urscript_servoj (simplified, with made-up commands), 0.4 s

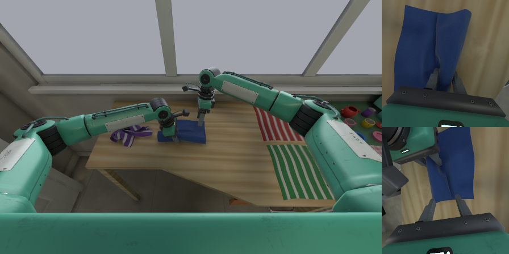R joints 70 20 -78 78 88 -91 -33, 607 -44 838, -25 16 -95, 97 0 -26, 52. L joints 62 32 -84 96 72 -71 -27, 560 68 759, 0 -26 -97, -100 -1 0, 33. Torso joints 611. Base. Head 0 52. Camera 131 0 1395, 61 0 -79, 0 -100 0
right: servoj([1.2198, 0.3570, -1.3636, 1.3608, 1.5333, -1.5863, -0.5834])
right: rq_move(135)
left: servoj([1.0829, 0.5582, -1.4595, 1.6831, 1.2560, -1.2309, -0.4673])
left: rq_move(178)
set_torso([0.611])
set_base([0.000, 0.000, 0.0000])
set_head([-0.0017, 0.9072])

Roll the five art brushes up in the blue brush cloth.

left: servoj([1.0695, 0.5780, -1.4648, 1.7430, 1.2321, -1.2332, -0.4243])
left: rq_move(185)
set_base([0.000, 0.000, -0.0002])
